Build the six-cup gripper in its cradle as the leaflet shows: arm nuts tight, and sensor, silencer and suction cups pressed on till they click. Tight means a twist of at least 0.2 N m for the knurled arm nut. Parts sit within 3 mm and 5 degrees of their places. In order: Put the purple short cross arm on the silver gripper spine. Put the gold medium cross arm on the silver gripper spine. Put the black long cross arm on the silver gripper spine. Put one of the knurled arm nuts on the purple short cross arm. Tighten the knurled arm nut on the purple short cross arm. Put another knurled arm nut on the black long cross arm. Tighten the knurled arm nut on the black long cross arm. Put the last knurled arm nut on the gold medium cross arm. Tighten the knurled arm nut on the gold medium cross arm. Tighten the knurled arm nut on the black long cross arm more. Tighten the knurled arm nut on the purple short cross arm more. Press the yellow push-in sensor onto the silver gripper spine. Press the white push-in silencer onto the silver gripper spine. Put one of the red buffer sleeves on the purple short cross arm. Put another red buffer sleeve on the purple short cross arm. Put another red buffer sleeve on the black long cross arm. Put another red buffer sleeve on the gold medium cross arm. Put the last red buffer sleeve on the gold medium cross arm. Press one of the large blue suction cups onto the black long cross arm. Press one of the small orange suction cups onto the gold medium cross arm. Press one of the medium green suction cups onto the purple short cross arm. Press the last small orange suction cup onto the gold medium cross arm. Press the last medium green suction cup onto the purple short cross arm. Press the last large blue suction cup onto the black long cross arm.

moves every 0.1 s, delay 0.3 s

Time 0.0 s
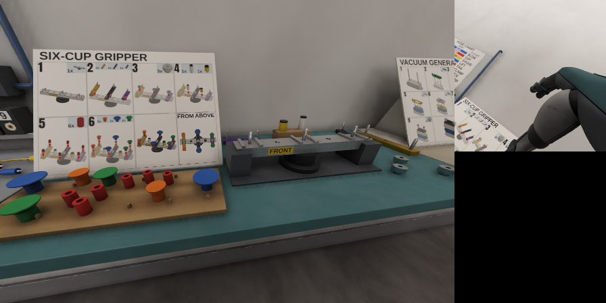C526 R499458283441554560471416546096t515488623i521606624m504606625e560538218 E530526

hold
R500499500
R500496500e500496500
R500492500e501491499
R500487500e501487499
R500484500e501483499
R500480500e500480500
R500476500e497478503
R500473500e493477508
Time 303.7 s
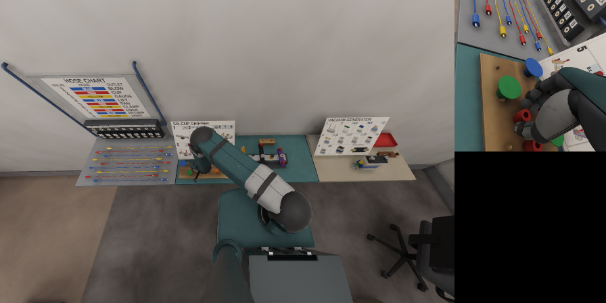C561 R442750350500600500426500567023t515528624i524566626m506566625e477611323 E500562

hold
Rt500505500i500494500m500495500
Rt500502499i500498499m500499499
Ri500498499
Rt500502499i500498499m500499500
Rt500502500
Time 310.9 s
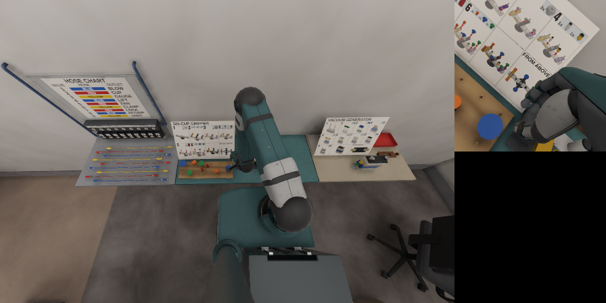C561 R501727354485599498483499599023t515528625i524566626m506566625e509589342 E500562

R447514506499494504500
R454516505499496504500
R463517505499497503500
R475514503499498502500
hold
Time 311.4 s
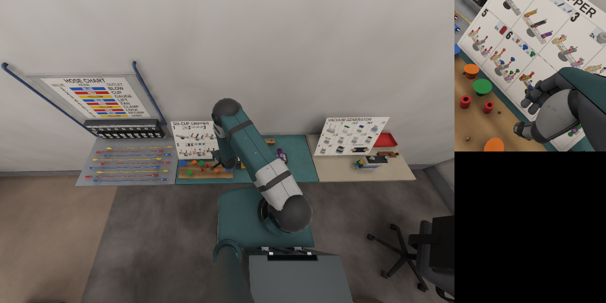C561 R472733358479598494471500596023t515528625i524566626m506566625e493596336 E500562

R498501499
hold
R500500500
R499507500
R497520498500499500500
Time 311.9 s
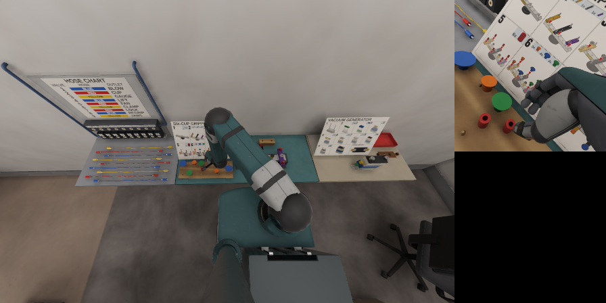C561 R464738359477597492468500595023t515528625i524566626m506566625e490600334 E500562

R496527497500498500500
R496527498
R498520499
hold
R500501500
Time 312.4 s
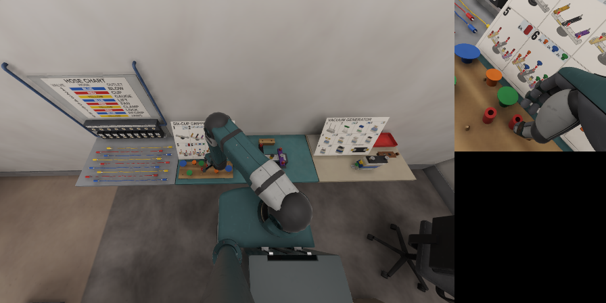C561 R462747358478597492467500594023t515528625i524566626m506566625e489610334 E500562

hold
R500500500
Rt500506500i500494500m500495500
hold
Rt500506500i500494500m500495500
Rt500503499i500498499m500499499
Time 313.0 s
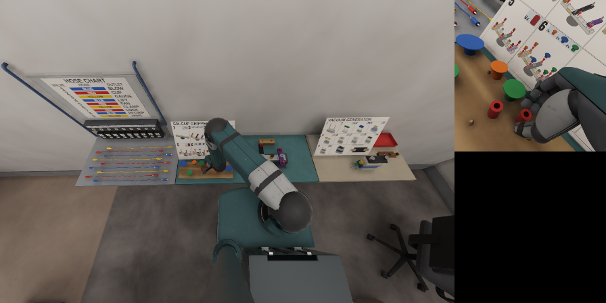C561 R462750358477597492467500594023t515528625i524566626m506566625e489612334 E500562

hold
hold
hold
Ri500499500m500499500
R502493501
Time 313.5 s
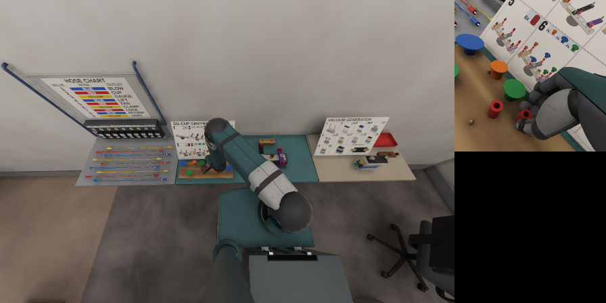C561 R462750358477597492467500594013t515533624i524561625m506562625e489612334 E500562

R505481502500501500500
R514473506500504500500
R527472511500507500500
R537474516500509500500
R542476518500511500500
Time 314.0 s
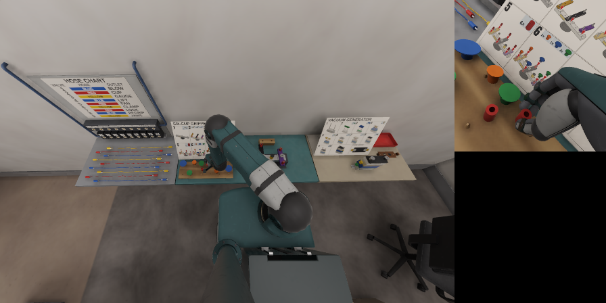C561 R465743359477597493469500595013t515533624i524561625m506562625e491605335 E500562

R543479518500511500500
R544480519500511500500
R545480519500512500500
R545481519500512500500
R546482519500512499500
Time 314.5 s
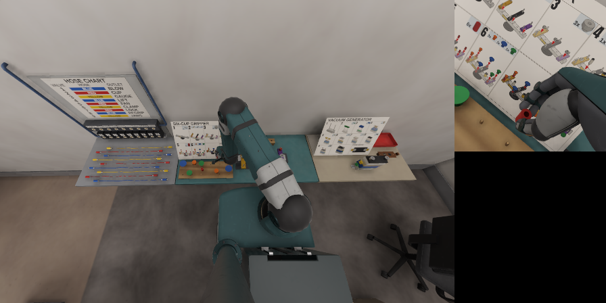C561 R486731369476597498488500599013t515533624i524561625m506562625e506592342 E500562

R546482520500512499500
R546484520500512499500
R547486520500512500500
R544491518500511500500
R537497515500509499500
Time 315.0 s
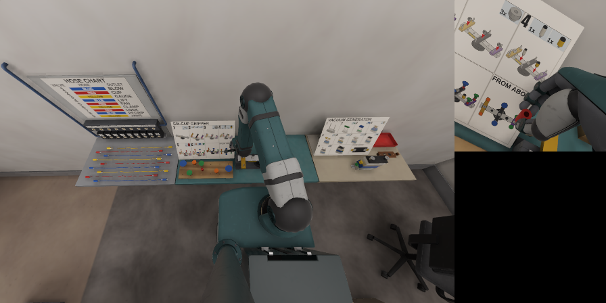C561 R510721379476597503511500599013t515533624i524561625m506562625e524583345 E500562

R526501510500505499500
R512501505
R504500501500501500500
hold
hold
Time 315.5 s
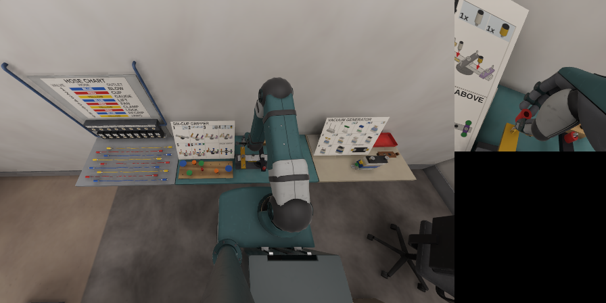C561 R525719386477597506524500597013t515533624i524561625m506562625e534581346 E500562

R500508500
R499515499
R499518499
R500519500
R501521500
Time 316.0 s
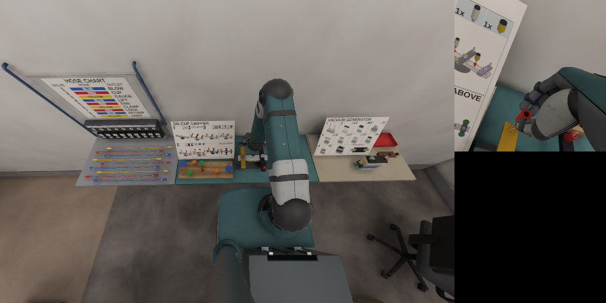C561 R525722386476597506524500597013t515533624i524561625m506562625e535584347 E500562

R501521500
R500513500
hold
R500500500
hold
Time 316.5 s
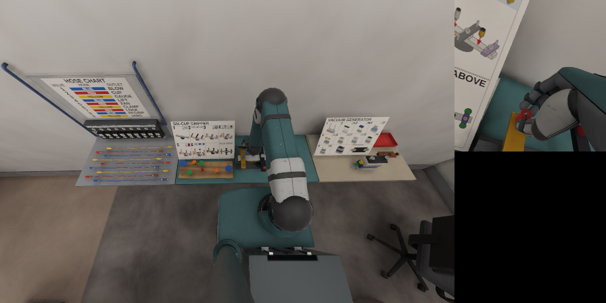C561 R525732385476597506524500597013t515533624i524561625m506562625e534594349 E500562

Rt501501500
hold
Rt500499500i500501500m500501500
Rt500497500i500504500m500504500
Rt500496500i500504500m500504500
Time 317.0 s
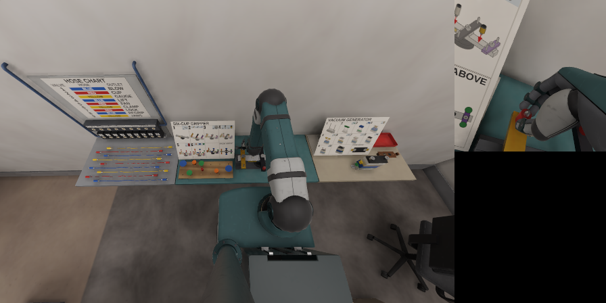C561 R525732386476597506524500597013t515533624i524561625m506561625e534594349 E500562

Rm500502500
Ri500502500m500501500
Rt500499500
R500498500t500499500
R500488500
R498477499500498499500
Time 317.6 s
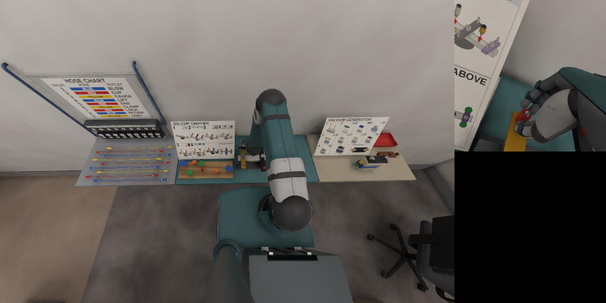C561 R525732386476597506524500597021t515529624i524565625m506565625e534594349 E500562

R490474495500493496500
R481479491501488494500
R474488488502484493500
R471497486502483493500
R469503485502483493500
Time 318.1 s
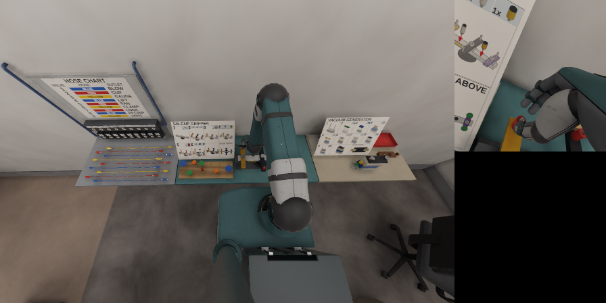C561 R523723384480598505517499598022t515528624i524566625m506565625e531584347 E500562

R468505485502482493500
R467506484502482493500
R467507484502483494500
R468508483502483494500
R468507484503482494500
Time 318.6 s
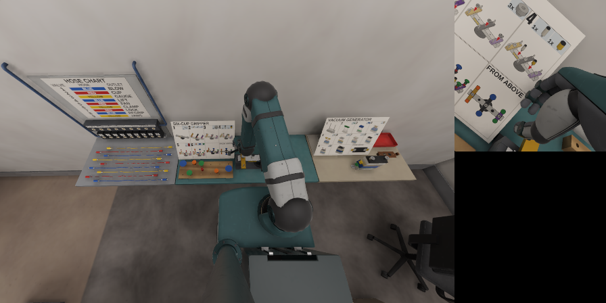C561 R508723377492600504484495599022t515528624i524566625m506565625e519584344 E500562

R468507484503482494500
R468508483503482494500
R468508483504483494500
R468508484504483495500
R468508483504483494500
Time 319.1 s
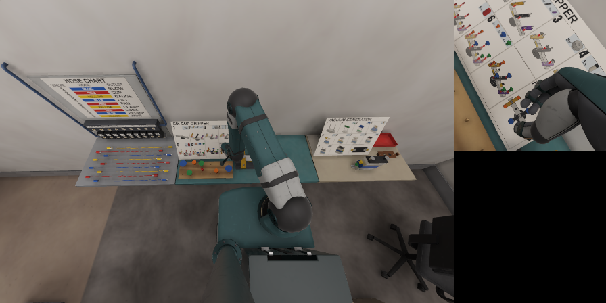C561 R492727368503600508453494588022t515528624i524566625m506565625e505588341 E500562

R468507483504482494500
R468507483504482495500
R468508482505483495500
R469509482505483495500
R469509482505483495500
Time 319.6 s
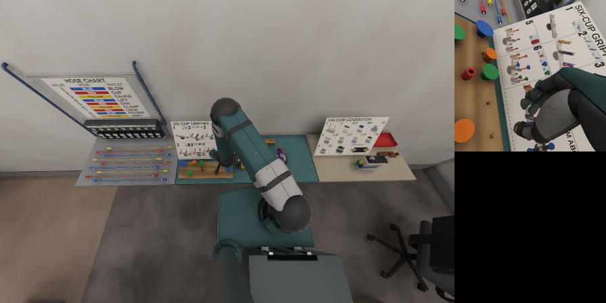C561 R475731360510598518426495567022t515528624i524566625m506565625e492592334 E500562

R469509482505483495500
R469509483505483495500
R473509484505485496500
R479508487504488497500
R487504493
